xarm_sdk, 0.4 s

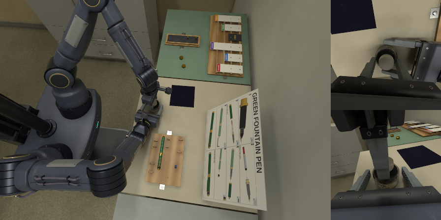R 422 215 28, 16 94 -31, 99 -17 0, 78. L 421 219 60, 0 0 -100, -19 -98 0, 50. Base. Camera 575 -185 895, -9 40 -91, 99 14 -4
right.set_servo_cartesian([421.8, 214.5, 27.6, -179.7, -71.8, 80.2])
right.set_gripper_position(603)
left.set_servo_cartesian([420.9, 218.7, 59.7, 180.0, -0.2, -10.9])
left.set_gripper_position(383)
base.move(0.0, 0.0, 0.0)

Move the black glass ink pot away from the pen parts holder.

right.set_servo_cartesian([417.3, 189.8, 36.0, -179.8, -71.8, 81.0])
left.set_servo_cartesian([420.9, 219.2, 59.9, 179.9, 0.0, 10.2])
base.move(0.0, -0.2, 0.0)
